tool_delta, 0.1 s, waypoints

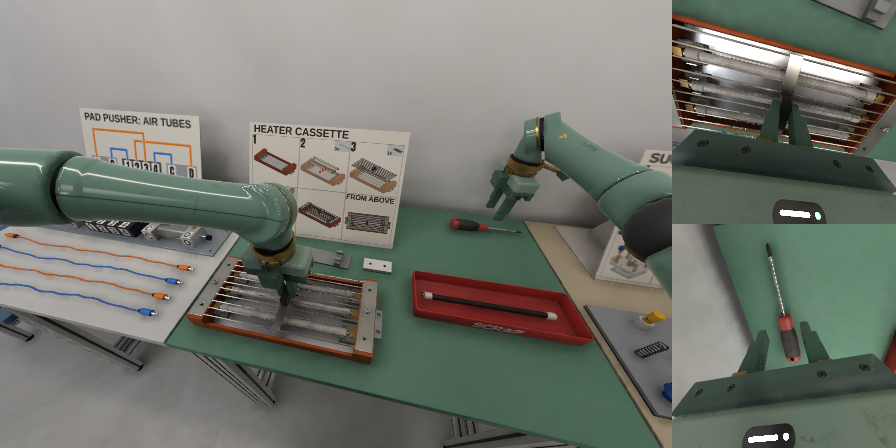R 441 393 482, 0 100 0, -13 0 -99, 44. L -99 407 243, 0 100 1, 98 0 -20, 14. Base. Head -8 43. Camera 472, 0 68 73, 100 0 0

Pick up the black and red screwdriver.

R497500507 L500500499500499499526 B500500500 E501500
